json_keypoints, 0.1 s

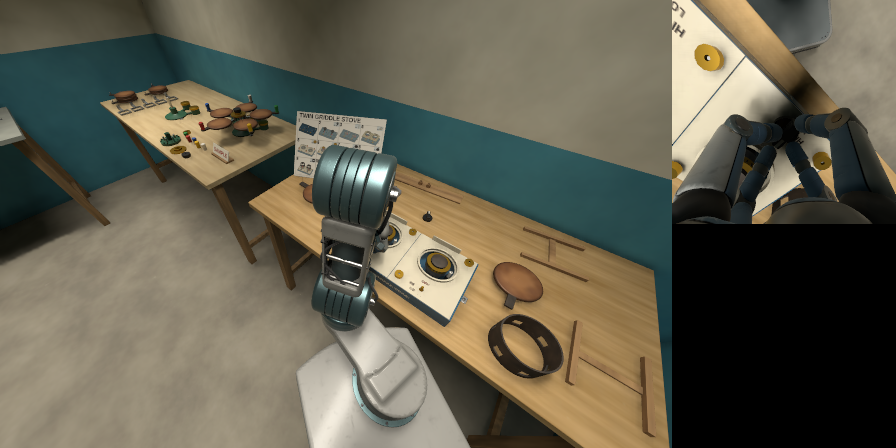R 419 -115 90, 0 0 -100, 85 52 0, 13, tips 0 -16 155, 32 0 158, 0 16 155, -27 0 158. Base. Head -19 48. Camera 15 137 718, 63 -22 -74, -32 -95 0
{"arm": {"points": [418.4, -114.0, 209.8, 404.5, -123.3, 89.8, 432.9, -105.8, 89.8], "thumb": [0.0, -16.2, 154.9], "index": [31.7, 0.0, 157.6], "middle": [0.0, 16.2, 154.7], "ring": [-27.4, 0.0, 157.6]}, "base": [0.0, 0.0, 0.000], "head": [-0.330, 0.835]}

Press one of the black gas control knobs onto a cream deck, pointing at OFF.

{"arm": {"points": [425.8, -135.4, 231.7, 391.4, -155.2, 111.8, 460.8, -116.7, 111.7], "thumb": [0.0, -43.2, 156.9], "index": [51.7, 0.0, 157.6], "middle": [0.0, 42.2, 156.7], "ring": [-46.4, 0.0, 157.6]}, "head": [-0.332, 0.835]}
